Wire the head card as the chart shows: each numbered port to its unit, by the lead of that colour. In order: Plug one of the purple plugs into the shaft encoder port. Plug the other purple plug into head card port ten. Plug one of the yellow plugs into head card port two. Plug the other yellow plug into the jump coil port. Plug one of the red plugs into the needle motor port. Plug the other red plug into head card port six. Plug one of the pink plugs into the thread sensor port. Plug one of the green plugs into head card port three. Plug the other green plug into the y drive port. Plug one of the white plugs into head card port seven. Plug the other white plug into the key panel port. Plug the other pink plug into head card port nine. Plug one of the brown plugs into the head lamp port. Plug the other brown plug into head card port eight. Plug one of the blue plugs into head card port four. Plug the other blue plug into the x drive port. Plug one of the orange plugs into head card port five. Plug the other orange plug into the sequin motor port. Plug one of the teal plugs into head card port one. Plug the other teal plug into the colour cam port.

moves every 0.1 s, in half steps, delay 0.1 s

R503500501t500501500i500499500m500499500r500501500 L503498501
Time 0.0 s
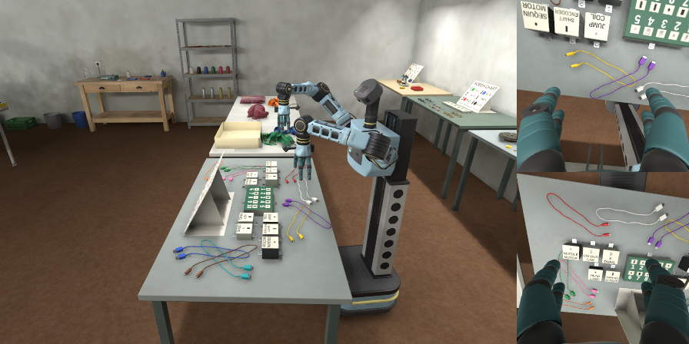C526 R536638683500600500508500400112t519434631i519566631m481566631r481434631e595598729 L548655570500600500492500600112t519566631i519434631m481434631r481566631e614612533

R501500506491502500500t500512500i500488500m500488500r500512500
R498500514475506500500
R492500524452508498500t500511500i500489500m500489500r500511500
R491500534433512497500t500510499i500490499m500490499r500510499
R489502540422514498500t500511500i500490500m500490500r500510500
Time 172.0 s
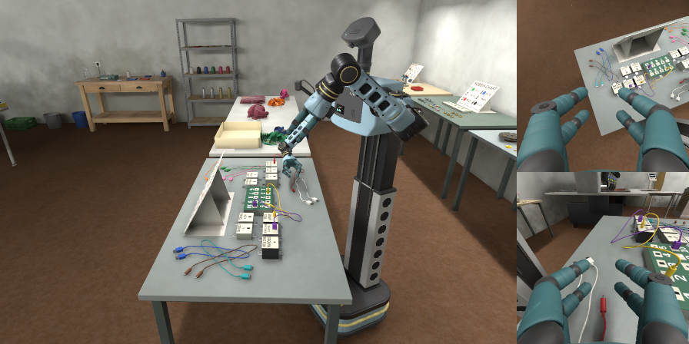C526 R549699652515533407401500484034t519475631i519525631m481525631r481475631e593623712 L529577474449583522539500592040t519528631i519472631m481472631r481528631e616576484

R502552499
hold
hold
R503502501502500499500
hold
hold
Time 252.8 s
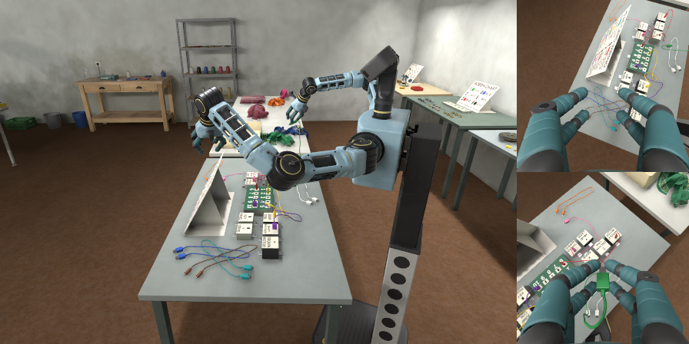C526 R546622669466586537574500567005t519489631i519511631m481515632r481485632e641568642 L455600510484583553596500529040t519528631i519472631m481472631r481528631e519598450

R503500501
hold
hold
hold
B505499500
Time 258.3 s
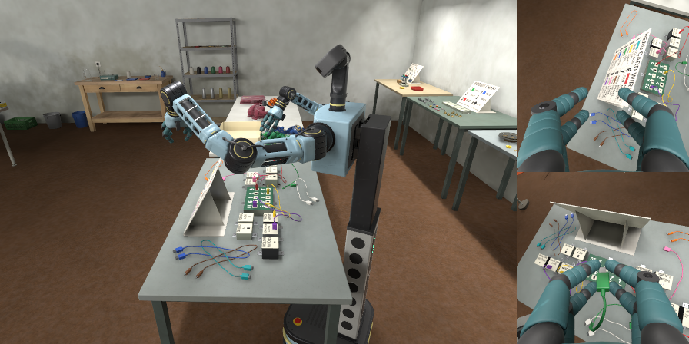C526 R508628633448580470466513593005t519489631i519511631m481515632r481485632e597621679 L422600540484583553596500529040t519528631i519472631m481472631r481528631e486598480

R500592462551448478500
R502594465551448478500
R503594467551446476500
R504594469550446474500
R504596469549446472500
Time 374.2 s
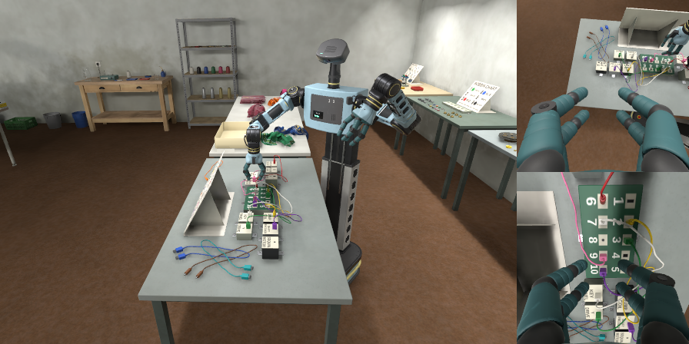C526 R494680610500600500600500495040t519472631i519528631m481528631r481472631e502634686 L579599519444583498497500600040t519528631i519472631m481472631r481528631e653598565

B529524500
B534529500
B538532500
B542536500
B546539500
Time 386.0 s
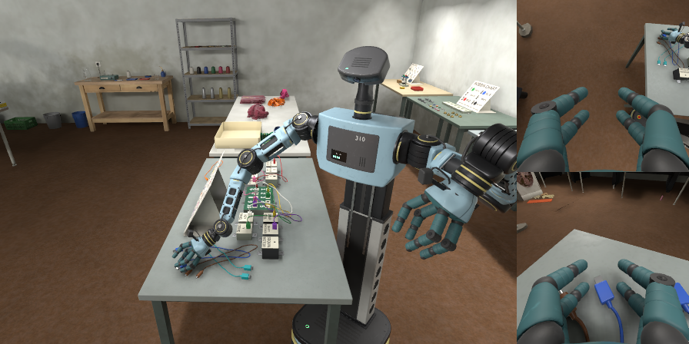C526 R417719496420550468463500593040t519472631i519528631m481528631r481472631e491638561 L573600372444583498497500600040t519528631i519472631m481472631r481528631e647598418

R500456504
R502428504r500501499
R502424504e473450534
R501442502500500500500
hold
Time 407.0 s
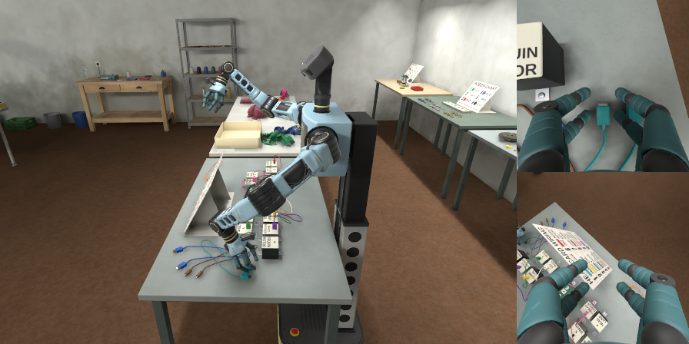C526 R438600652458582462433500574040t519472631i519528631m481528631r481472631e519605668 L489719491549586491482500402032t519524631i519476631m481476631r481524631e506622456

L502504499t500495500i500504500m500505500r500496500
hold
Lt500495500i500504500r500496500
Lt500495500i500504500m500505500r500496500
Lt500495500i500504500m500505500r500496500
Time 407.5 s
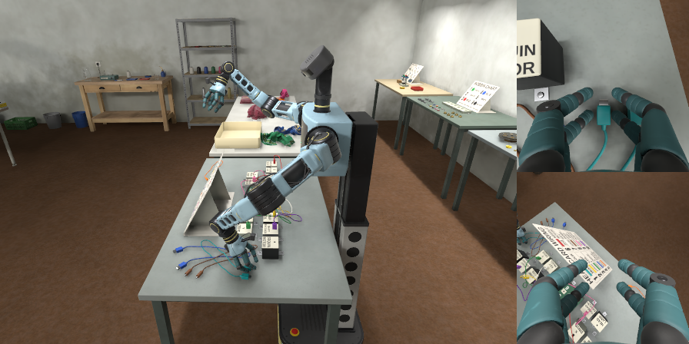C526 R438600652458582462433500574040t519472631i519528631m481528631r481472631e519605668 L489720492549587491482500402023t519519631i519479631m481479631r481520631e505622456

Lt500495500i500504500m500505500r500496500
Lt500495500i500504500m500505500r500496500
Lt500495500i500504500m500506500r500496500
Lt500495500i500504500r500496500
Lt500495500i500504500m500501499r500501500
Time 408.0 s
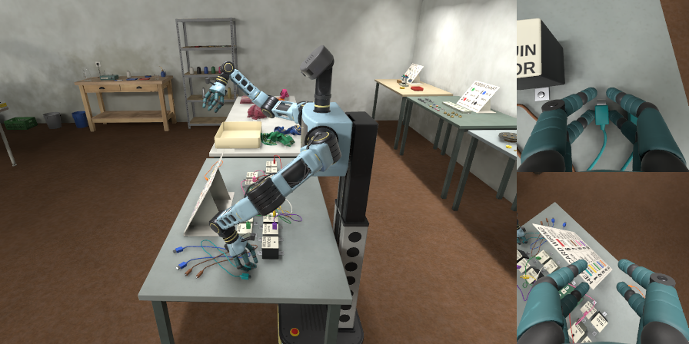C526 R438600652458582462433500574040t519472631i519528631m481528631r481472631e519605668 L489719492549587491482500402010t519511631i519485631m481482632r481516631e505622456

Lt500495500i500504500m500501499r500501500
Lt500495500i500504500
L503502496t500498500i500499500r500499500
Lt500494497i500510496m500513496r500489496
Lt500486491i500523487m500527488r500474488
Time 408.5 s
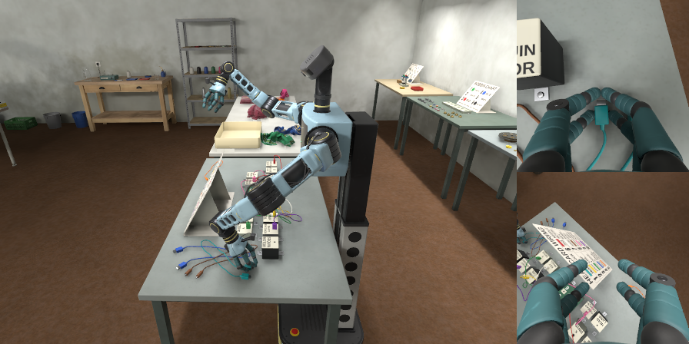C526 R438600652458582462433500574040t519472631i519528631m481528631r481472631e519605668 L489720492549587491482500402000t519505631i519489631m481481631r481516631e505622456

Lt500477484i500535475m500539476r500462476
Lt500483489i500528482m500533482r500468482
Lt500490493i500518489m500524488r500477488
Lt500497497i500509495m500515494r500487494
Lt500503501i500498500m500505499r500496499
Lt500504501i500497500m500504499r500497499
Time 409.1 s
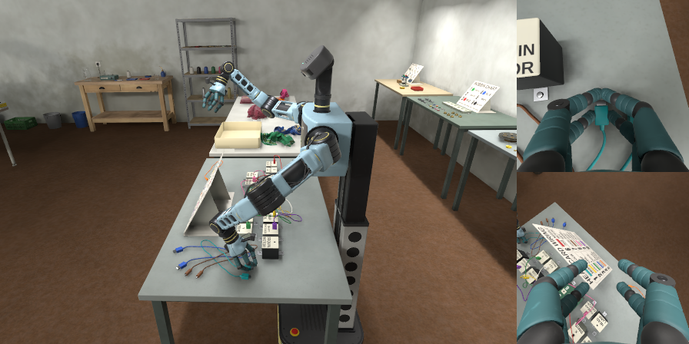C526 R438600652458582462433500574040t519472631i519528631m481528631r481472631e519605668 L489720491549587491482500402000t519504629i519493629m481483631r481514630e505622456

hold
Lt500497498i500505497m500512496r500489496
Lt500485492i500522488m500528487r500473486
Lt500476484i500533475m500540473r500461473
Lt500480487i500529479m500538476r500463475
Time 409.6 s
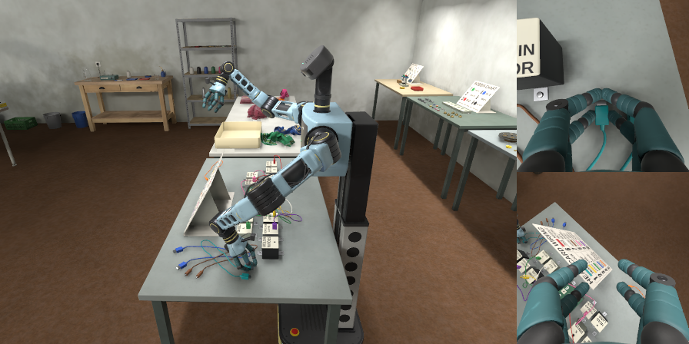C526 R438600652458582462433500574040t519472631i519528631m481528631r481472631e519605668 L489720491549587491482500402000t519504628i519493628m481484631r481514631e505622456

Lt500486492i500521486m500531483r500470483
Lt500493496i500512493m500522490r500479490
Lt500499499i500503498m500513495r500488495
Lt500505502i500494502m500503499r500497499
Lt500505502i500494502
Lm500504499
Lt500491495i500513493m500520491r500481491
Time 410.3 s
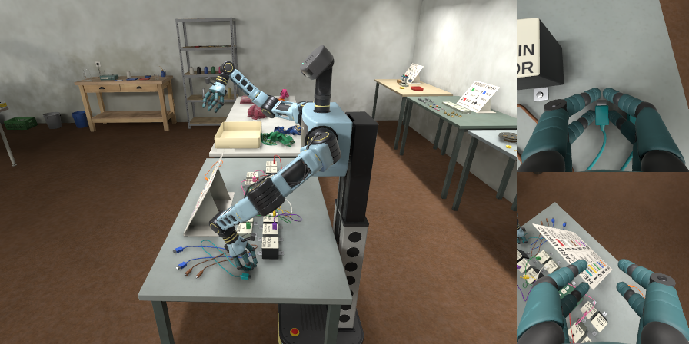C526 R438600652458582462433500574040t519472631i519528631m481528631r481472631e519605668 L489720491549587491482500402003t519508630i519489629m481483631r481515631e505622456

Lt500479487i500529481m500534480r500466479
Lt500475483i500535474m500541472r500460471
Lt500481488i500527480m500538476r500463476
Lt500488493i500519488m500530484r500471484
Lt500494497i500511494m500522490r500479490
Lt500500501i500502499m500513495r500488495
Lt500506503i500493503m500503499r500497499
Li500493503
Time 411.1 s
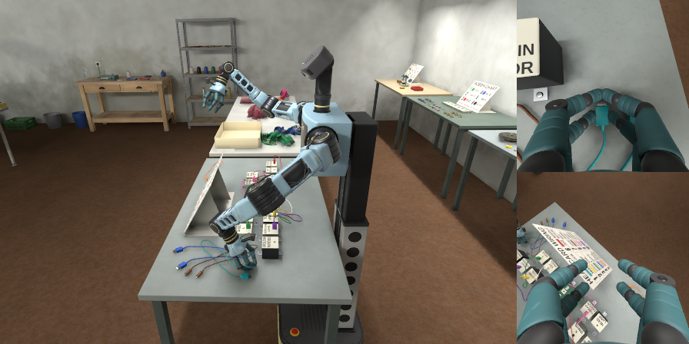C526 R438600652458582462433500574040t519472631i519528631m481528631r481472631e519605668 L489720491549587491482500402000t519505628i519493626m481484630r481514630e505622456

Lr500496499
Lt500491495i500513494m500520492r500481492
Lt500479487i500529481m500534481r500466480
Lt500475484i500535474m500541473r500460472
Lt500482488i500527480m500538476r500463475
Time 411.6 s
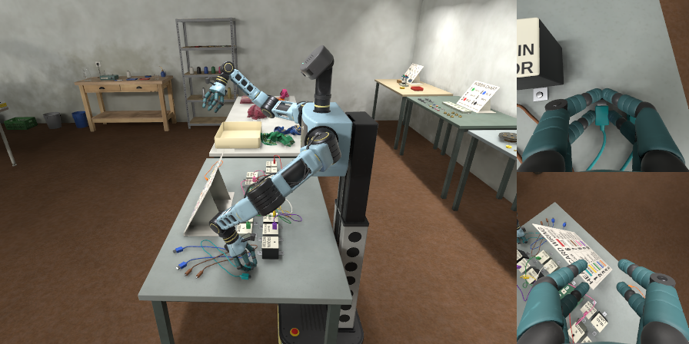C526 R438600652458582462433500574040t519472631i519528631m481528631r481472631e519605668 L489720491549587491482500402000t519504627i519494627m481484630r481514630e505622456

Lt500488493i500519488m500530484r500471483
Lt500494497i500510494m500522490r500479490
Lt500500501i500501499m500513495r500488495
Lt500506503i500492503m500503499r500497499
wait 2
Lt500492496i500512495m500519493r500482493
Lt500480488i500528482m500533482r500468481
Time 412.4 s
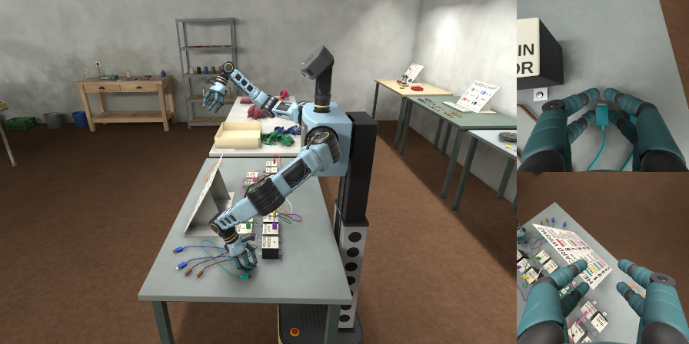C526 R438600652458582462433500574040t519472631i519528631m481528631r481472631e519605668 L489720491549587491482500402006t519509630i519487629m481483630r481515630e505622456

Lt500475484i500535474m500541473r500460472
Lt500482488i500527480m500537476r500463475
Lt500488493i500519488m500530484r500470483
Lt500494497i500510495m500522490r500478490
Lt500501501i500501500m500512496r500488496
Lt500506503i500492503m500503499r500497499
Lt500506503
Lm500504499r500496499
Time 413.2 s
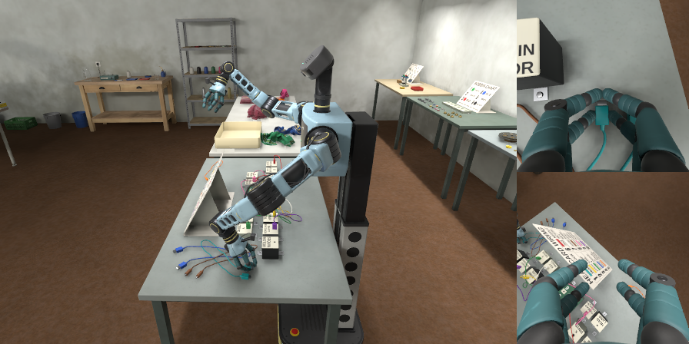C526 R438600652458582462433500574040t519472631i519528631m481528631r481472631e519605668 L489720491549587491482500402001t519507629i519491628m481483631r481515631e505622456

Lt500491496i500512494m500519492r500481492
Lt500479487i500529482m500534481r500467480
Lt500474483i500535474m500541472r500460471
Lt500482488i500526481m500537476r500463475
Lt500488493i500518489m500530484r500470483
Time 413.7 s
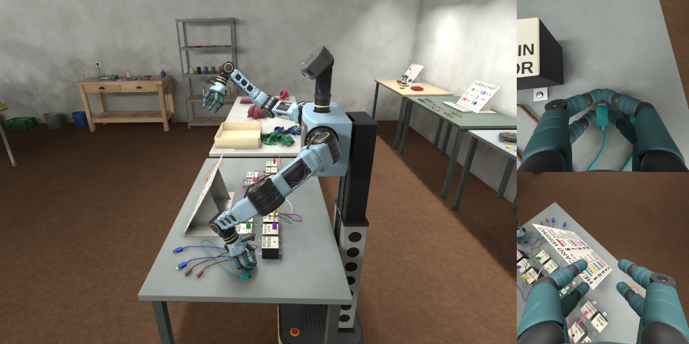C526 R438600652458582462433500574040t519472631i519528631m481528631r481472631e519605668 L489720491549587491482500402000t519504627i519494625m481484630r481514630e505622456

Lt500494497i500510495m500522490r500479490
Lt500501500i500501500m500512495r500488495
Lt500506503i500492504m500503499r500497499
Li500492503
Lt500504502
Lt500491496i500512494m500520492r500480492
Lt500479488i500529482m500534481r500466480
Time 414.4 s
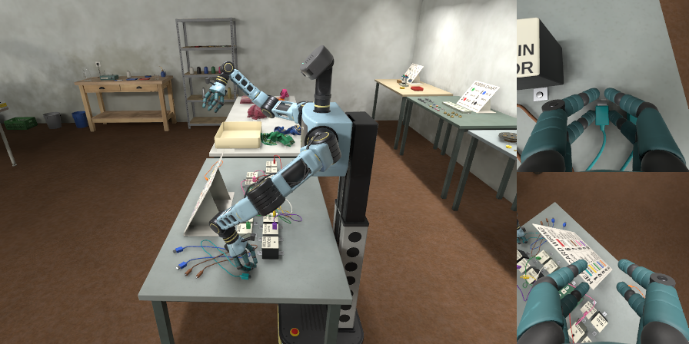C526 R438600652458582462433500574040t519472631i519528631m481528631r481472631e519605668 L489720491549587491482500402007t519510630i519487629m481483630r481515630e505622456

Lt500475483i500535474m500541473r500460472
Lt500482488i500527481m500538476r500463475
Lt500488493i500518488m500530483r500471483
Lt500494497i500510495m500522490r500479490
Lt500501501i500501500m500513496r500488496
Lt500507503i500492503m500503499r500497499
Li500492503
Lm500504499
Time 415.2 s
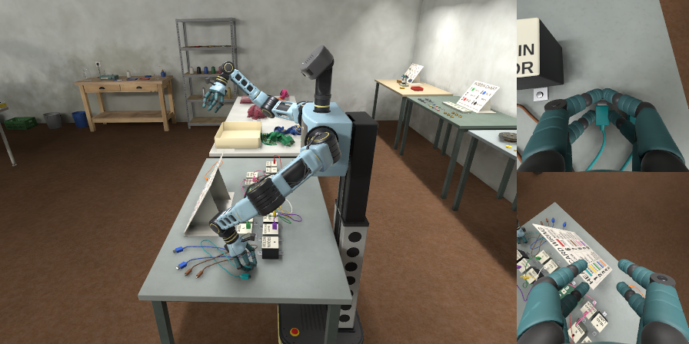C526 R438600652458582462433500574040t519472631i519528631m481528631r481472631e519605668 L489720491549587491482500402000t519506628i519492627m481483631r481515631e505622456

Lt500491495i500512494m500519492r500481491
Lt500479488i500529482m500534481r500467480
Lt500474483i500535474m500541472r500460471
Lt500482489i500526482m500538476r500463476
Lt500488493i500518489m500530483r500471483
Lt500494497i500510495m500522490r500479490
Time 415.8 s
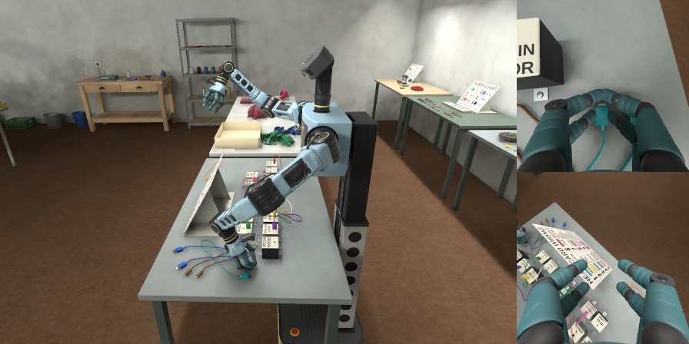C526 R438600652458582462433500574040t519472631i519528631m481528631r481472631e519605668 L489720491549587491482500402000t519504626i519494625m481484630r481513630e505622456

Lt500500501i500501500m500513495r500488495
Lt500506503i500492503m500504499r500497499
Lt500506503i500492503r500497499
Lm500504499
Lt500491496i500512494m500519492r500480492
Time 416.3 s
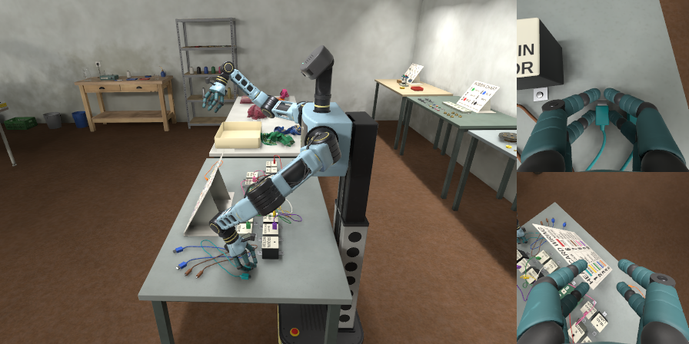C526 R438600652458582462433500574040t519472631i519528631m481528631r481472631e519605668 L489720491549587491482500402006t519510630i519488628m481483630r481515630e505622456

Lt500479488i500529482m500534481r500466480
Lt500474483i500535475m500541473r500460472
Lt500482488i500526482m500538476r500463476
Lt500488493i500518489m500531483r500471483
Lt500494497i500509495m500522490r500479490
Lt500501500i500501500m500513495r500488495
Lt500506503i500491504m500503499r500497499
hold
